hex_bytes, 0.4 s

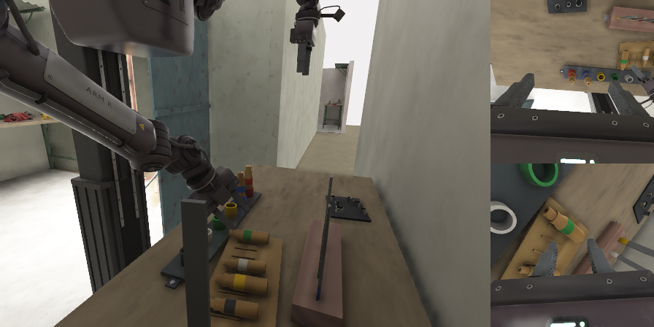R -13 289 533, 56 79 25, 65 -60 47, 43. L 176 -70 792, 0 100 0, -34 0 -94, 110. Base. Camera 379, 1 28 96, 100 -2 0

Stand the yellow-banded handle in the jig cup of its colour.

63D6EB7BC8D26E94AD9AF800800800800800800000800800800
